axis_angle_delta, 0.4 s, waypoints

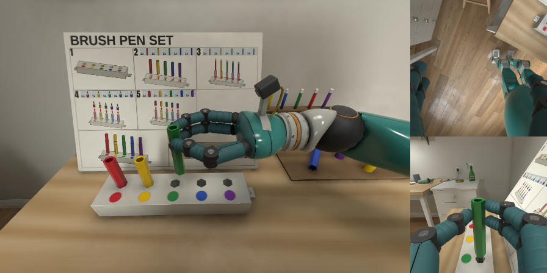R 365 -76 142, 34 94 -2, 94 -34 0, 13, tips 0 -15 145, 12 16 146, -12 15 146. L 314 358 418, 0 -1 -100, 0 -100 1, 126, tips 0 75 145, 12 -74 147, -12 -74 147. Base. Head -24 37. Camera 188 -35 277, 73 -33 -60, -41 -91 0

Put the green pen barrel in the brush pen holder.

right position: 0.1 1.3 -1.6; rotation: 0.85 -0.32 -0.41 0.8; gripper: 0.1; thumb: 0.0 0.5 -0.2; index: 0.0 -0.4 -0.1; middle: 0.0 -0.4 -0.2
left position: 0.0 0.0 0.0
base: 0.0 0.0 0.0
